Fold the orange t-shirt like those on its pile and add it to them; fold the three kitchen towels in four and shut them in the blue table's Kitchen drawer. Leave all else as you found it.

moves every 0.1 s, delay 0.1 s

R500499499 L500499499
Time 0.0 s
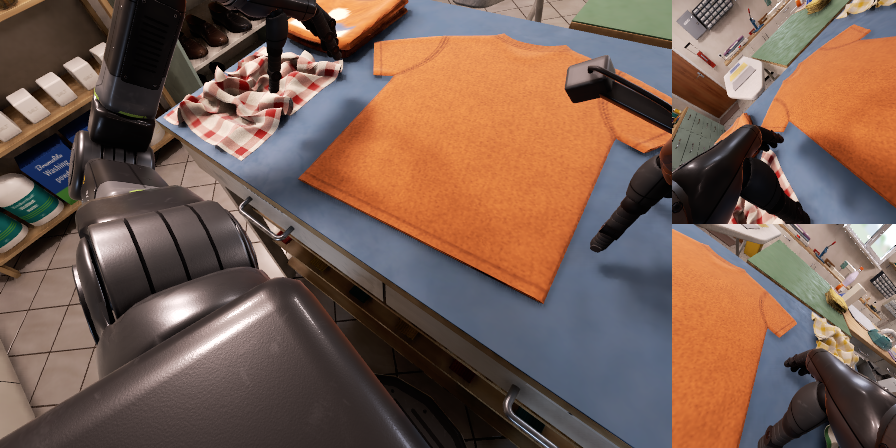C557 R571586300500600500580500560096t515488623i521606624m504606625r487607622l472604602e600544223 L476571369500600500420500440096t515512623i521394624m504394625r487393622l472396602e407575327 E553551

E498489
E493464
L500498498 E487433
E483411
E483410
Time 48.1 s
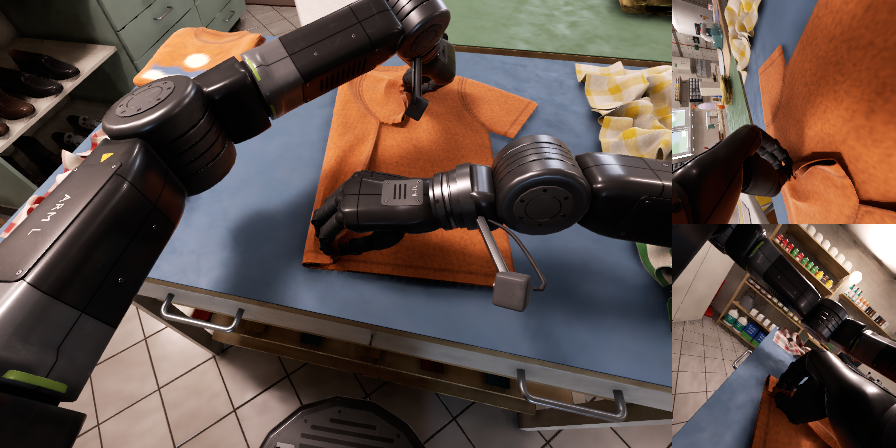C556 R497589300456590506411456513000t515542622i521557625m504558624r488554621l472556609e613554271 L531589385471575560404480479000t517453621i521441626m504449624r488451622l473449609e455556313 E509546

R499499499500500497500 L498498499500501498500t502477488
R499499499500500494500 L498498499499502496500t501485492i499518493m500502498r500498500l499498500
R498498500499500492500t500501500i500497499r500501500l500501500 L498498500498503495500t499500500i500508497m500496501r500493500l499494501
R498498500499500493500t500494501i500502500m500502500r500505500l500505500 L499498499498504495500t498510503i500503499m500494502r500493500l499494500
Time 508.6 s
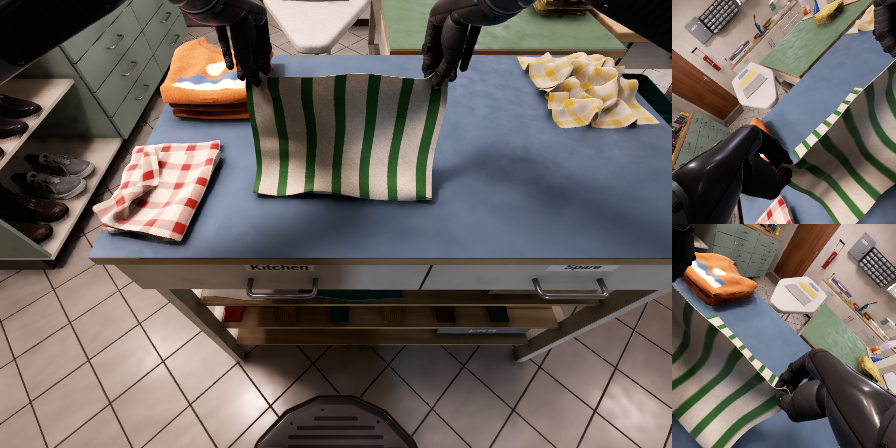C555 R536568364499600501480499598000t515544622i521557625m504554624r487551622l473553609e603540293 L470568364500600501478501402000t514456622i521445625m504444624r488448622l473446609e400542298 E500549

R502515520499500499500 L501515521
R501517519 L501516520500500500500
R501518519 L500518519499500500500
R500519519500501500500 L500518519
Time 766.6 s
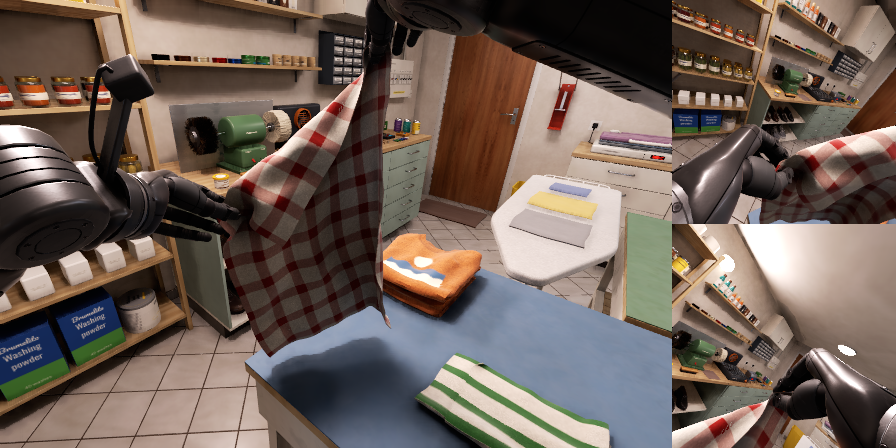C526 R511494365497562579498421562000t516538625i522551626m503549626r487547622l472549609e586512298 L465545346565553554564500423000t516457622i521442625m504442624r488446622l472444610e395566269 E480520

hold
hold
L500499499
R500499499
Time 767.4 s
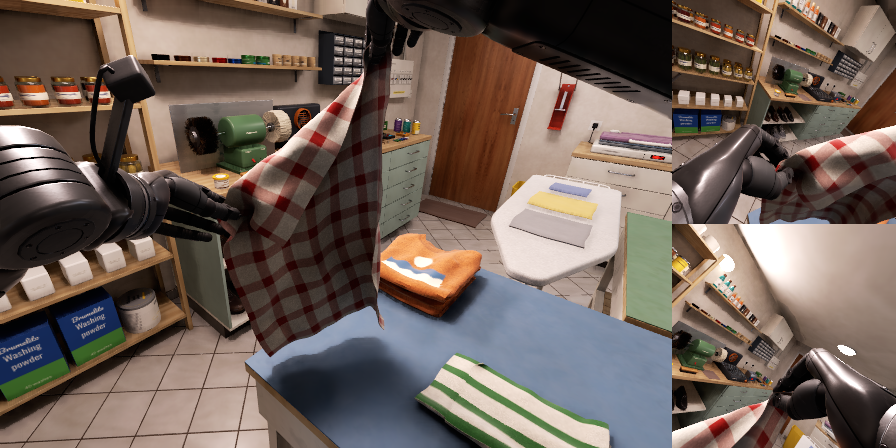C526 R511494365497562579498421562000t516538625i522551626m503549626r487547622l472549609e586512298 L466545346565553554564500423000t516457622i521442625m504442624r488446622l472444610e395566269 E480520

hold
hold
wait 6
R496500498500497500500e501499498 L493494497502501505500e494492495
R492502497500495500500 L485489495504502511500
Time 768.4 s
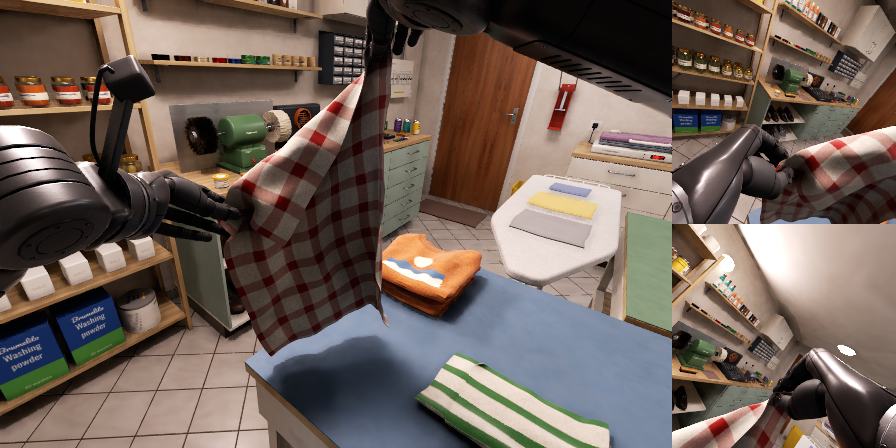C526 R511494365497562579498421562000t516538625i522551626m503549626r487547622l472549609e586512298 L466545346565553554564500423000t516457622i521442625m504442624r488446622l472444610e394566269 E480520

R490502497500493500500 L480485494505503514500
R489503496500493499500 L480485494504503514500
R490503498500493499500 L480485494504502514500
R490503498500494500500 L481485494504502514500
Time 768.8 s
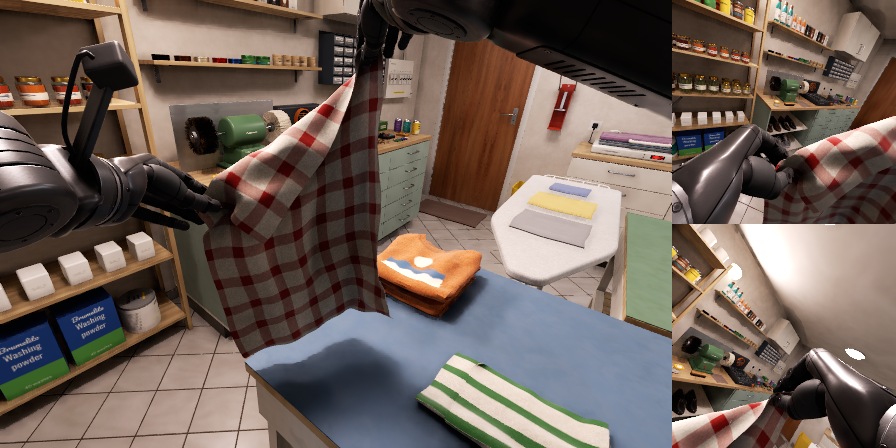C526 R507496365491562578492421561000t516538625i522551626m503549626r487547622l472549609e588513298 L458540345556561555560516422000t516457622i521442625m504442624r488446622l472444610e390560265 E480520

R491502498499494500500 L481485494505502514500
R490502497499493500500 L481485495505503514500
R490502497500493500500 L480486494505503514500
R490502497500493500500 L481486494504503514500
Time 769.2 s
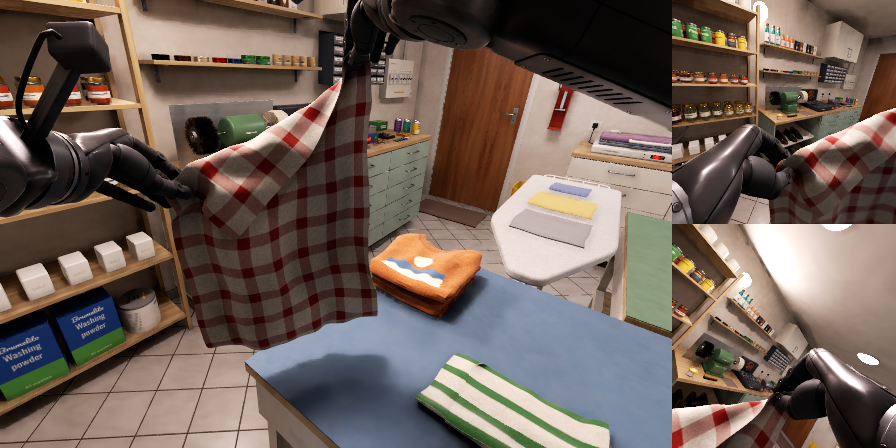C526 R503497364484563576487422561000t516538625i522551626m503549626r487547622l472549609e588514299 L450535343546568558553532421000t516457622i521442625m504442624r488446622l472444610e386556260 E480520

R490502497500493500500 L481486494504502514500
R491503498499493500500 L481485494505502514500
R491503498500494500500 L481486494505502514500
R491502498500494500500 L482486494505503514500
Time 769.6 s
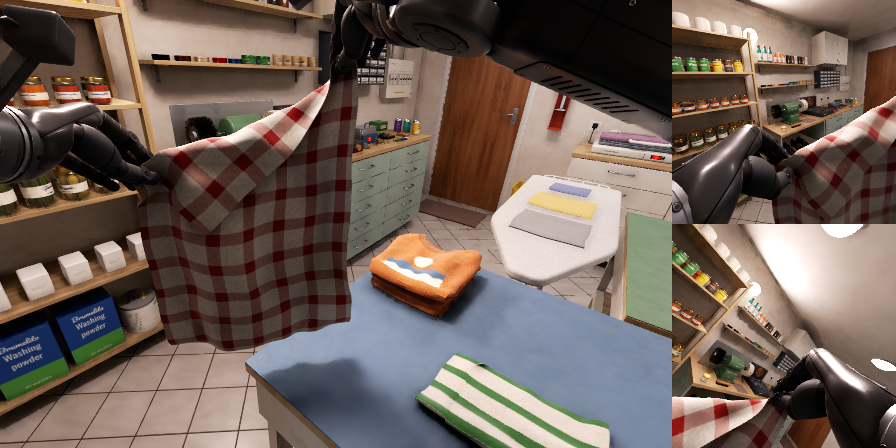C526 R499499364477563574481422560000t516538625i522551626m503549626r487547622l472549609e588516301 L442530342534572561543545422000t516457622i521442625m504442624r488446622l472444610e383553256 E480520

R490502497500493500500 L482486495504503514500e491491486
R490502497499493500500 L481487495504502514500
R490503497499493500500 L481486494504502514500
R491503498500494500500 L481487494505502514500
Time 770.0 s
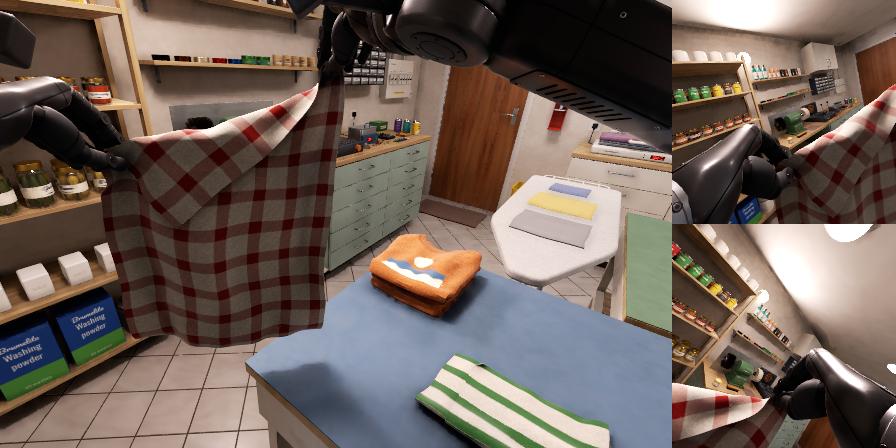C526 R495500364471564572476423559000t516538625i522551626m503549626r487547622l472549609e588517302 L435526340522574564531557424000t516457622i521442625m504442624r488446622l472444610e379551251 E480520

R491503498500493500500 L481486494505503514500
R491502498500493500500e500502501 L482486494505503514500
R491502498500493500500e500501500 L482486494504502513500
R491502498500494500500 L482487494504502514500
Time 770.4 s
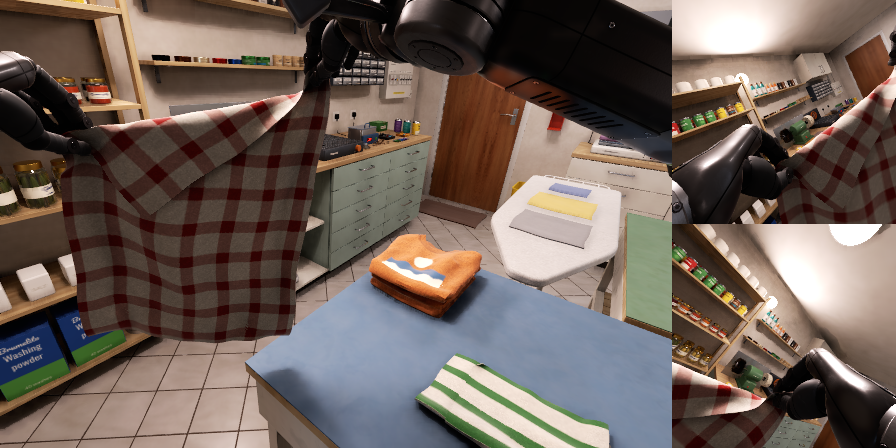C526 R491502363465564568471423557000t516538625i522551626m503548626r487547622l472549609e589518302 L427521339511573568516566427000t516457622i521442625m504442624r488446622l472444610e377549246 E480520

R491503498500494500500 L481487494505502514500
R491502498499494500500 L482487494505503513500
L488491496503502508500
R498499499500498500500
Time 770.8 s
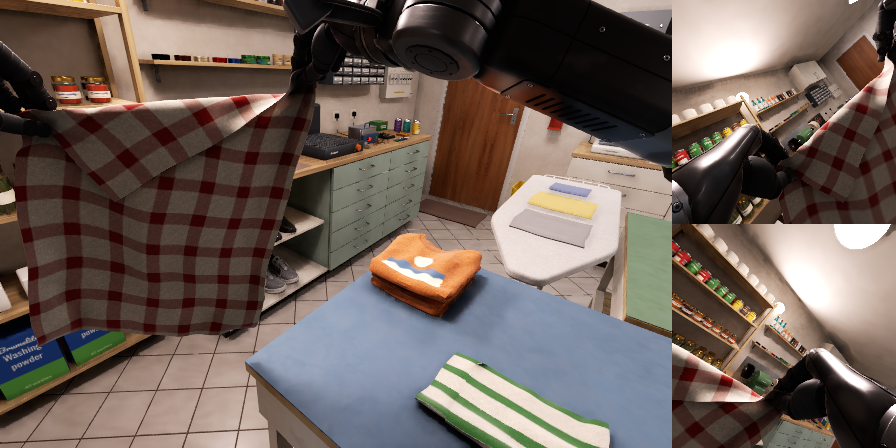C526 R488503363460564565466423555000t516538625i522551626m503548626r487547622l472549609e588519303 L419516337500570572502572430000t516457622i521442625m504442624r488446622l472444610e375548242 E480520

hold
hold
hold
hold
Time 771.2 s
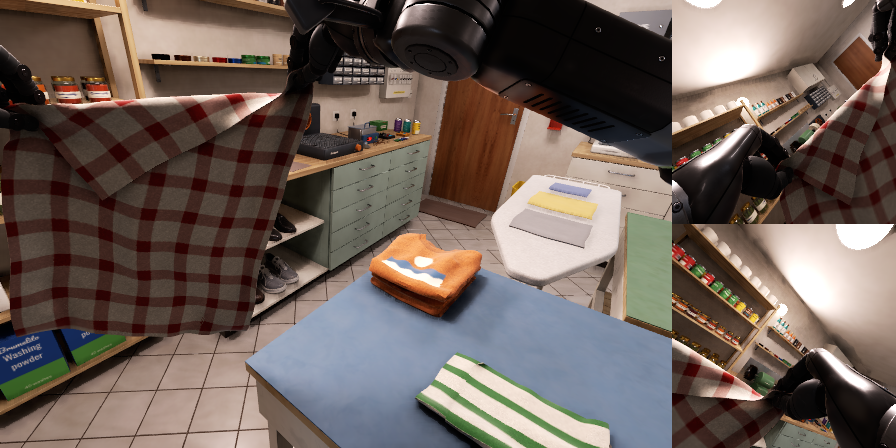C526 R487503363459564565466423554000t516538625i522551626m503548626r487547622l472549609e588519303 L419515337500569572501572431000t516457622i521442625m504442624r488446622l472444610e374548242 E480520

hold
hold
hold
hold
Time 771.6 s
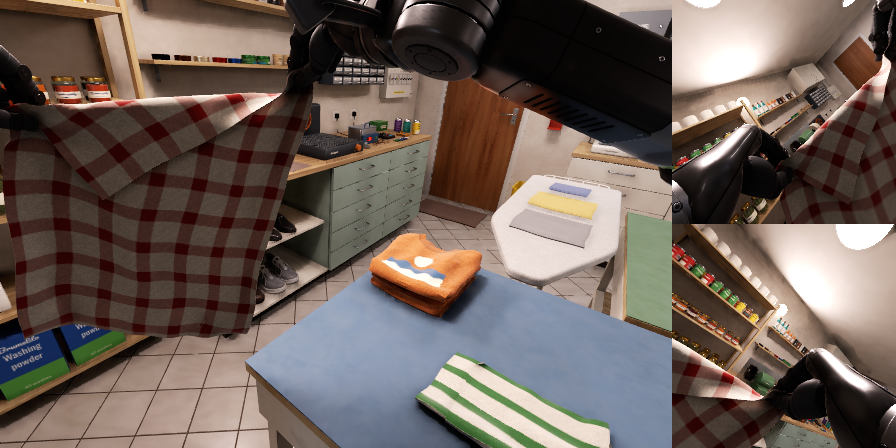C526 R487503363459564565466423554000t516538625i522551626m503548626r487547622l472549609e588519303 L419515337500569572501572431000t516457622i521442625m504442624r488446622l472444610e375549242 E480520

E507509
E525532
E549563
E569587
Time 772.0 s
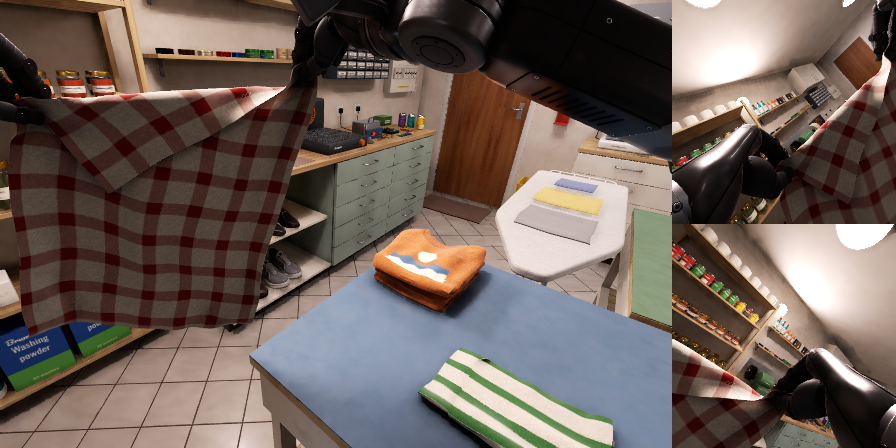C529 R494501363462564567468423556000t516538625i522551626m503548626r487547622l472549609e592518299 L424514341503569572497572431000t516457622i521442625m504442624r488446622l472444610e375547248 E483524

E572592
E557573
R500499498
hold
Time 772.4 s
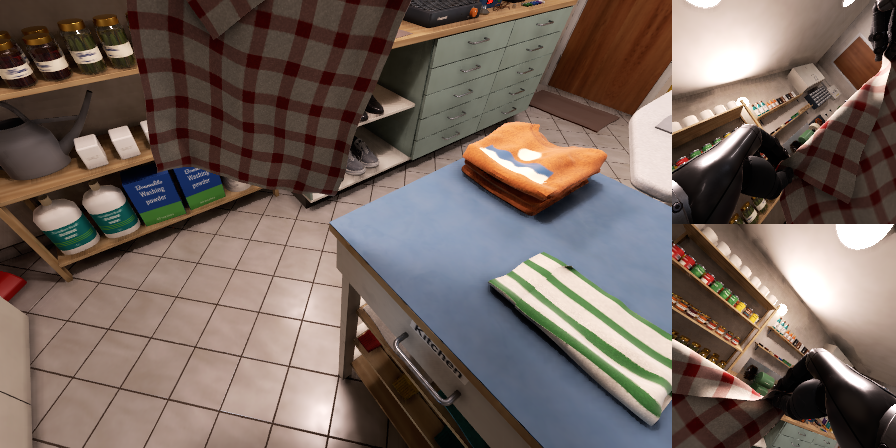C550 R530494362481564574484423562000t516538625i522551626m503548626r487547622l472549609e608510274 L457506359522569568479572434000t516457622i521442625m504442624r488446622l472444610e385539283 E498543

hold
hold
hold
hold
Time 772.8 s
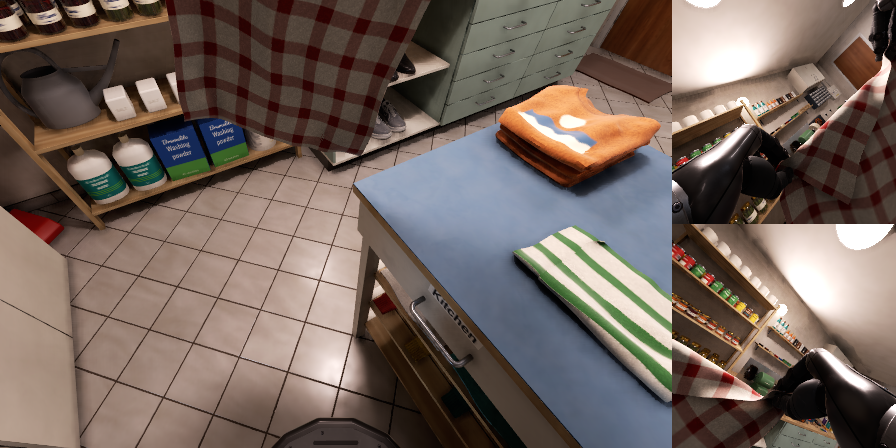C552 R535493362484564575486423563000t516538625i522551626m503548626r487547622l472549609e609509271 L462505361524569568477572435000t516457622i521442625m504442624r488446622l472444610e387538287 E500546

hold
hold
hold
hold
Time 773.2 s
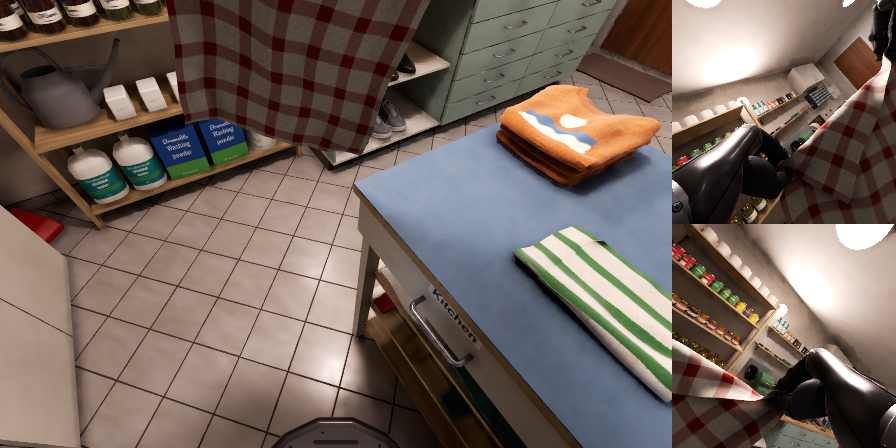C552 R535493362484564575486423563000t516538625i522551626m503548626r487547622l472549609e609509271 L462505361524569568477572435000t516457622i521442625m504442624r488446622l472444610e387538287 E500546

hold
B500502497
B501507489
B502514479
B503521469
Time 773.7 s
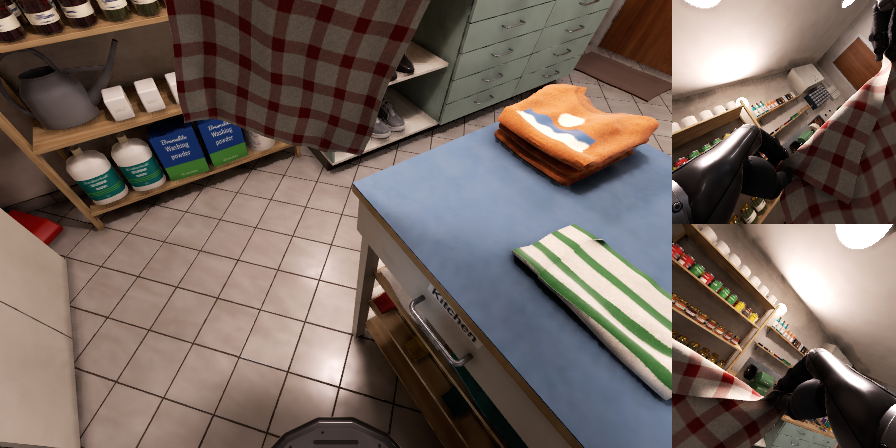C552 R535493362483564575486423563000t516538625i522551626m503548626r487547622l472549609e608509271 L462505361524569568477572435000t516457622i521442625m504442624r488446622l472444610e386539288 E500546

B503527460
B504532451
B505537444
B507542435
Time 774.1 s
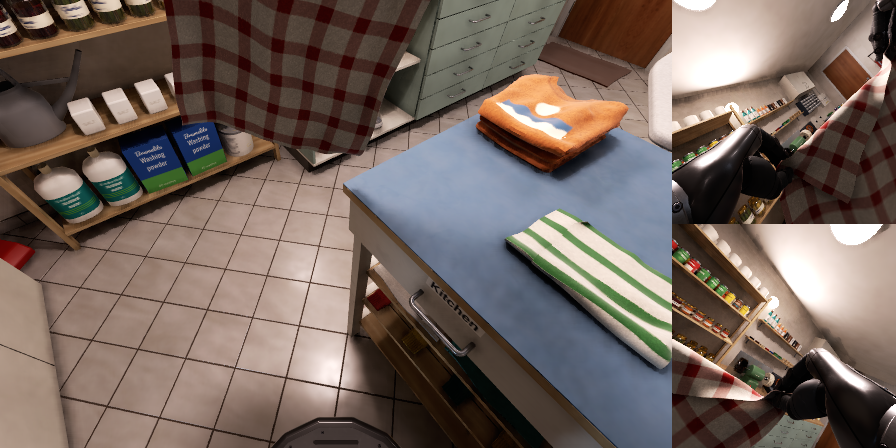C552 R534493362484564575486423563000t516538625i522551626m503548626r487547622l472549609e608509269 L461505361524569568477572435000t517457622i521442625m504442624r488446622l472444610e386539290 E500546

B508546429
B508550424
B509553421
B509555416
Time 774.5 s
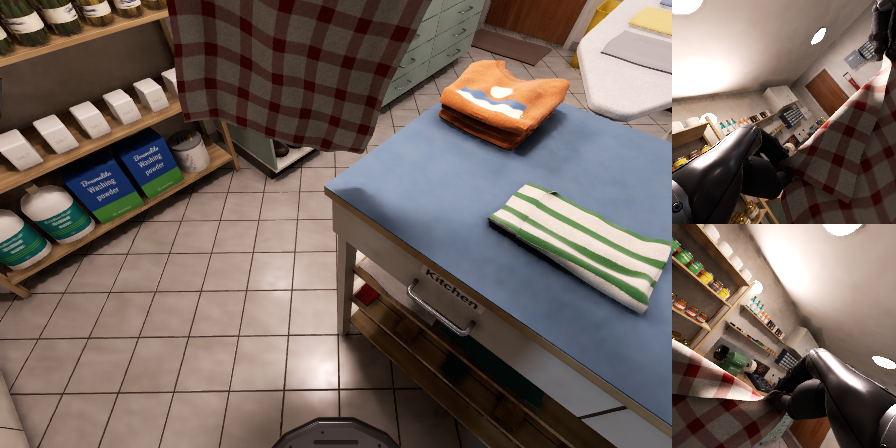C552 R535493362483564575486423563000t516538625i522551626m503549626r487547622l472549609e607509269 L462505361524570568477572434000t517457622i521442625m504442624r488446622l472444610e386539290 E500546

B510556414
B510557412
B510557413
B510555416
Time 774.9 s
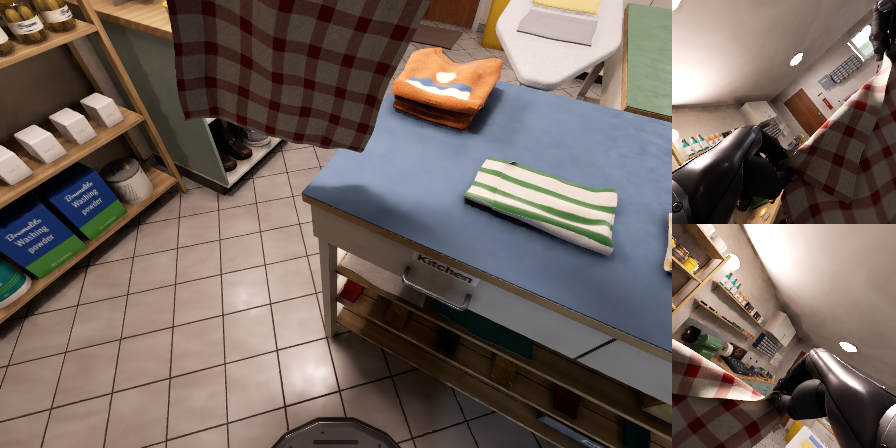C552 R535493362484564575486423563000t516538625i522551626m503549626r487547622l472549609e608509269 L462505361524569568477572435000t517457622i521442625m504442624r488446622l472444610e387539291 E500546

B510554417
B509552420
B508549425
B507545431
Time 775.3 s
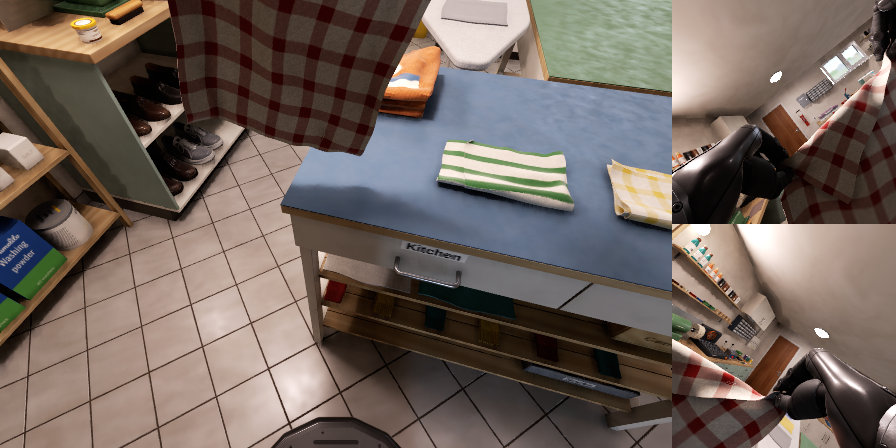C552 R535493362484564575486423563000t516538625i522551626m503549626r487547622l472549609e608509269 L462505361524569568477572434000t517457622i521442625m504442624r488446622l472444610e387539290 E500546

B507541437
B505536445
B504531454
B503525462
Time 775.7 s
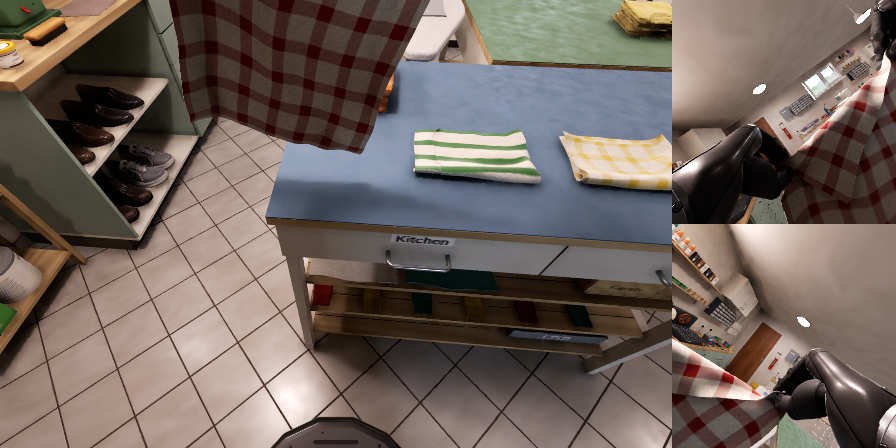C552 R535493362484564575486423563000t516538625i522551626m503549626r487547622l472549609e609509270 L462506361524569568477572434000t517457622i521442625m504443624r488446622l472444610e387539289 E500546

B503518472
B502512481
B501506491
hold
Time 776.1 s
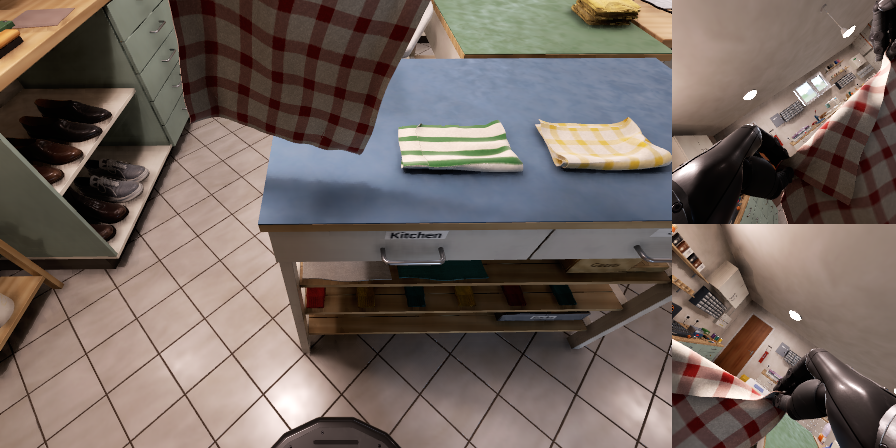C552 R535493362484564575486423563000t516538625i522551626m503549626r487547622l472549609e610509271 L462505361524569568477572435000t517457622i521442625m504443624r488446622l472444610e388538287 E500546

hold
hold
hold
hold
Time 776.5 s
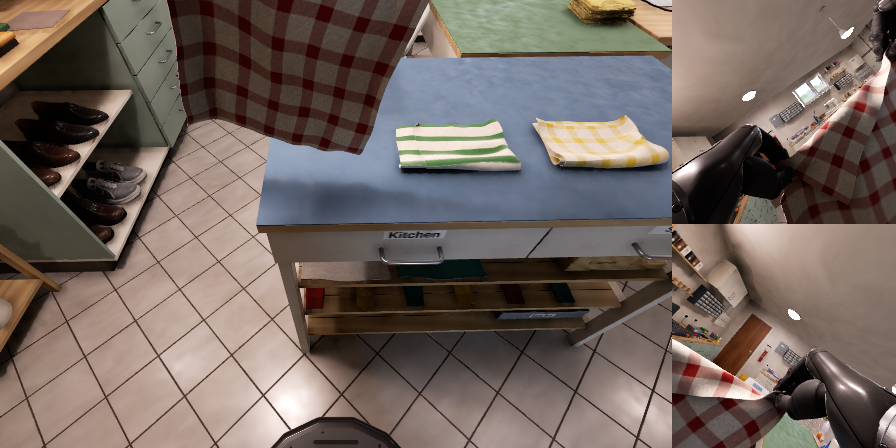C552 R535493362484564575486423563000t516538625i522551626m503549626r487547622l472549609e609509271 L462505361524569568477572435000t517457622i521442625m504443624r488446622l472444610e387538287 E500546

hold
hold
hold
hold
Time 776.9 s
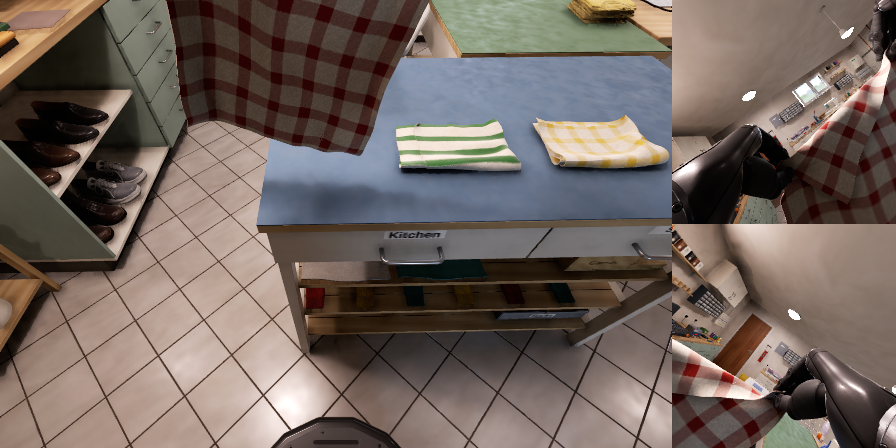C552 R535493362484564575486423563000t516538625i522551626m503549626r487547622l472549609e609509271 L462505361524569568477572435000t517457622i521442625m504443624r488446622l472444610e387539287 E500546

hold
hold
hold
hold
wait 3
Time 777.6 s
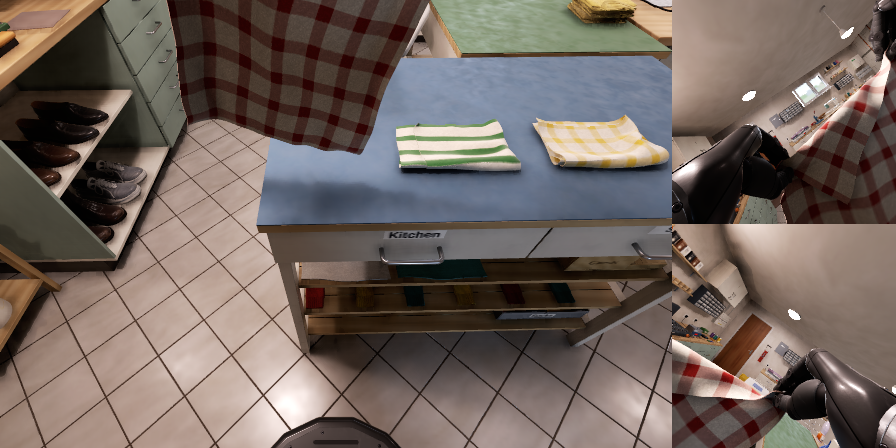C552 R535493362484564575486423563000t516538625i522551626m503549626r487547622l472549609e609509271 L462505361524569568477572435000t517457622i521442625m504443624r488446622l472444610e387538287 E500546

hold
hold
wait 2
B498500500
B488500500
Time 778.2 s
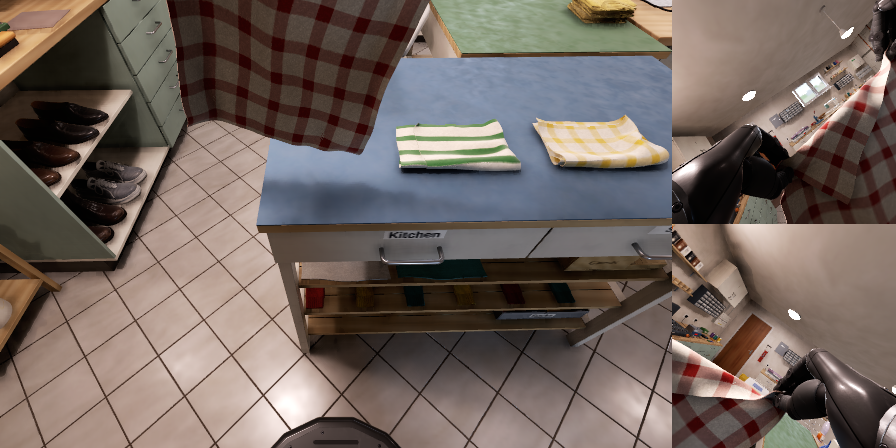C552 R535493362484564575486423563000t516538625i522551626m503549626r487547622l472549609e609509271 L462505361524569568477572435000t517457622i521442625m504443624r488446622l472444610e387538287 E500546

B474500500
B464500500
B466500500
B478500500
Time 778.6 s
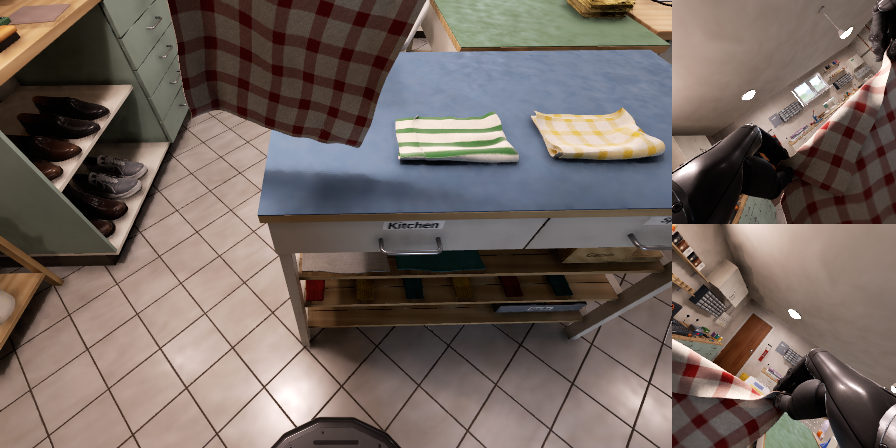C552 R534492360484564575486423563000t516538625i522551626m503549626r487547622l472549609e610509268 L462505360524569568477572435000t517457622i521442625m504443624r488446622l472444610e387538284 E500546

hold
hold
hold
hold
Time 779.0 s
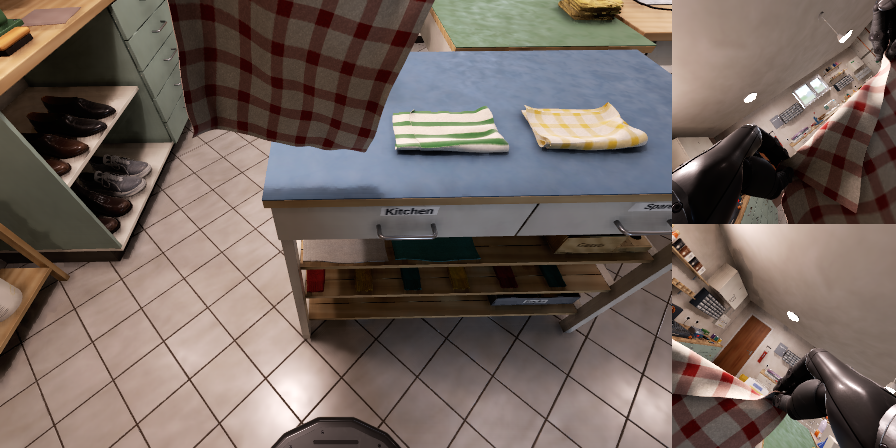C552 R535493363484565575486424563000t516538625i522551626m503549626r487547622l472549609e609509272 L462506362524570567477572434000t517457622i521442625m504443624r488446622l472444610e387539287 E500546

hold
hold
hold
hold
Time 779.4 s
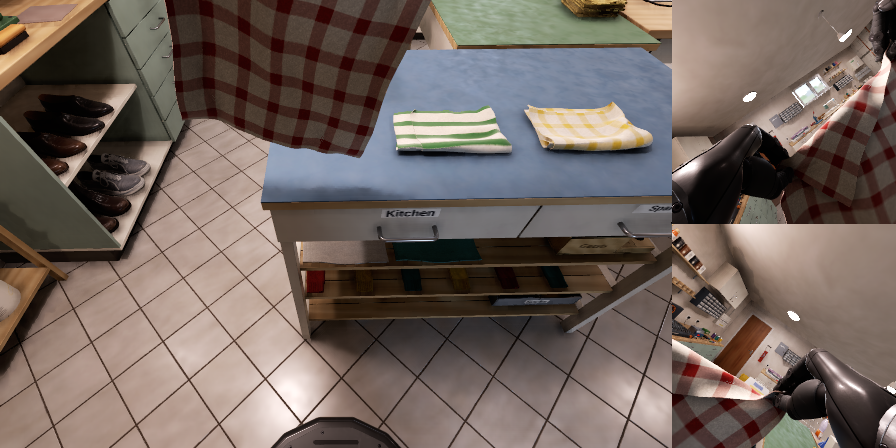C552 R535492361484564575486423562000t516538625i522551626m503549626r487547622l472549609e609509272 L462505361524569568477572435000t517457622i521442625m504443624r488446622l472444610e387538287 E500546

hold
hold
hold
hold
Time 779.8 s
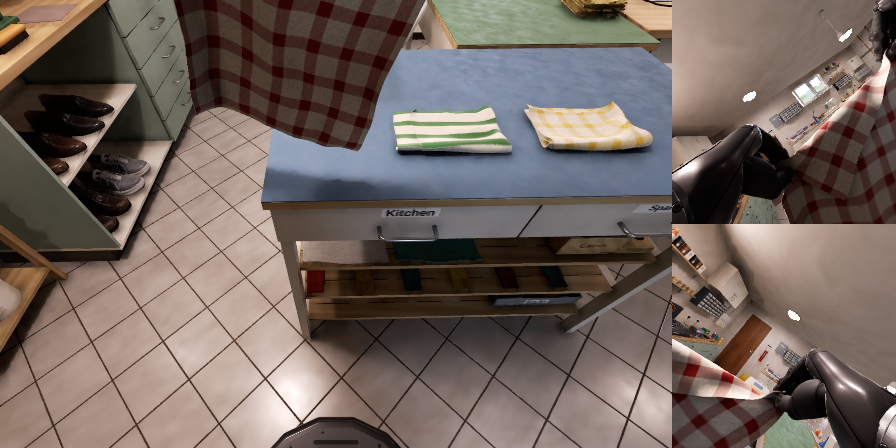C552 R535493362484564575486423563000t516538625i522551626m503549626r487547622l472549609e609509271 L462506361524570568477572434000t517457622i521442625m504443624r488446622l472444610e387538286 E500546

hold
hold
hold
hold
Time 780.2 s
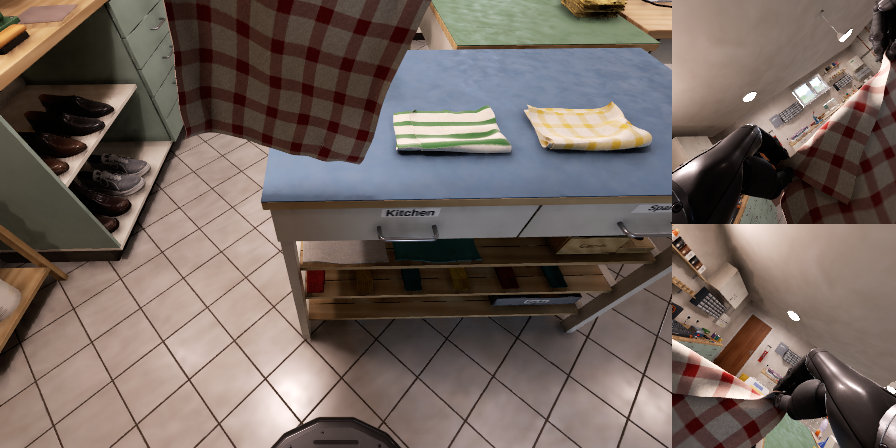C552 R535493362484564575486423563000t516538625i522551626m503549626r487547622l472549609e609509271 L461505361524569568477572435000t517457622i521442625m504443624r488446622l472444610e387539287 E500546

hold
hold
R506499521 L506499521500499500500
R512499544500499500500 L512500543500497500500
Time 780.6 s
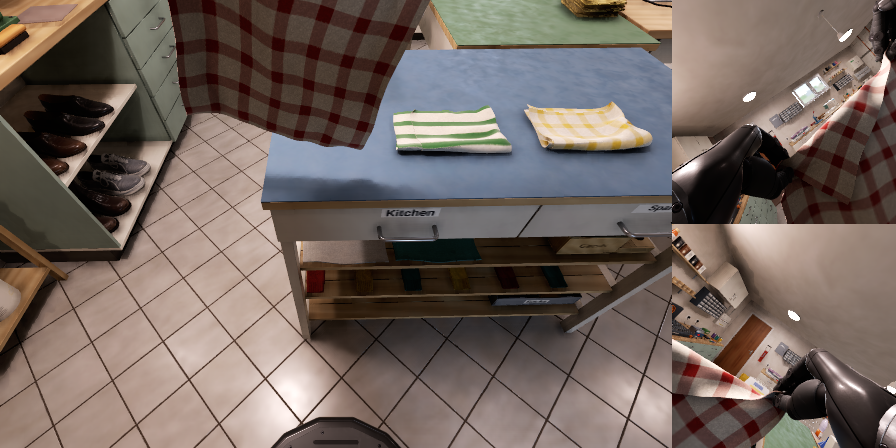C552 R535493362484564575486423563000t516538625i522551626m503549626r487547622l472549609e609510272 L462505361524569568477572435000t517457622i521442625m504443624r488446622l472444610e388538288 E500546

R517502558e486506521 L516502557500497500500
R517502557500499500500e484504520 L516502555500497500500
R515501549501499500500e483504520 L514501548501496500500
R512499542e482505520 L512500541501496500500
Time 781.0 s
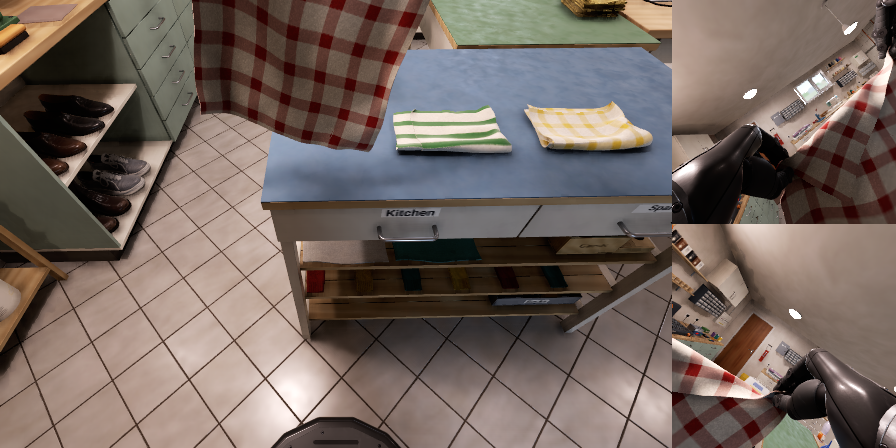C552 R540494383483565574485424563000t516538625i522551626m503549626r487547622l472549609e602511280 L467506382522570568479571433000t517457622i521442625m504443624r488446622l472444610e401537297 E500546

R511500537501499500500e482505518 L510501536501496500500
R510501534501499500500e482505518 L509502533501497500500
R509503529501499500500e485507515 L508505528501496500500
R508503523501499500500e487507513 L507505522501496500500
